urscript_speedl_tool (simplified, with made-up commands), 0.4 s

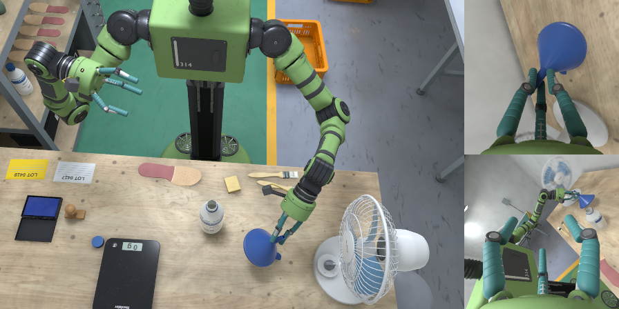R -194 752 549, 94 17 -30, -34 28 -90, 84. L 188 1045 290, -40 71 -58, -16 56 81, 20. Camera 1202, 5 88 47, 100 -6 0

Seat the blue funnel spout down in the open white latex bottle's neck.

right: speedl(in_tool([-0.039, 0.046, 0.107, -0.06, -0.02, -0.19]), a=5)
right: rq_move(64)
left: speedl(in_tool([0.069, -0.017, -0.060, 0.08, 0.53, -0.48]), a=5)
left: rq_move(254)
